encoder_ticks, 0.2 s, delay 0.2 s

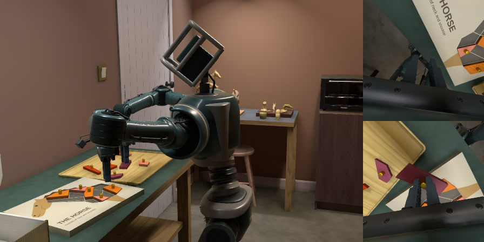R joints 98 24 -97 107 96 -85 27, 395 -47 124, -1 -2 -100, -82 57 0, 12. L joints 131 71 -124 137 -77 84 99, 305 261 160, 0 -1 -100, 61 -79 1, 22. Torso joints 425. Base. Camera -378 1424 616, 32 -93 -20, -94 -33 -2
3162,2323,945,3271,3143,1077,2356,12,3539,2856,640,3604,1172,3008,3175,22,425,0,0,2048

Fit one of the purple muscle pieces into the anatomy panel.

3133,2137,945,3054,3132,1088,2246,0,3546,2867,642,3606,1179,3021,3166,22,424,0,0,2048
